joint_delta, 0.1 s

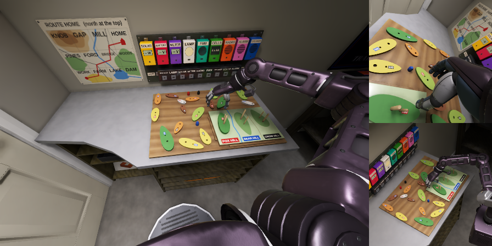R joints 113 71 -118 95 121 -54 -43, 485 -290 126, -1 0 -100, 56 83 -1, 64, tips 12 1 104, 18 78 106, 3 78 105, -10 79 102, -23 77 91. Torso joints 608. Base. Head -17 50. Camera 124 -26 505, 62 -19 -77, -29 -96 0

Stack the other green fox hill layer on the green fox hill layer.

R472419492468459583618501t500500500i500501499m500500500r500501500l499502499 B500500500
